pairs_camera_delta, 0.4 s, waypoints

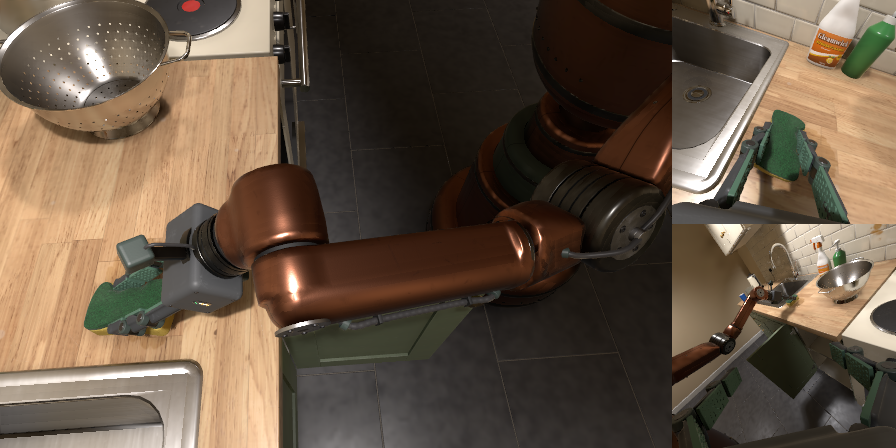R 122 -531 635, -32 95 -3, -86 -28 43, 138. L -252 96 521, -76 39 52, -12 -87 48, 43. Camera 924, -1 -49 -87

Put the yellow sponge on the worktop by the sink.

R: position x=+0 y=+0 z=+0 rotation rx=+0.2 ry=+0.2 rz=+0.1 | L: position x=+30 y=-39 z=+33 rotation rx=+0.0 ry=+0.5 rz=+0.1 grip=-1
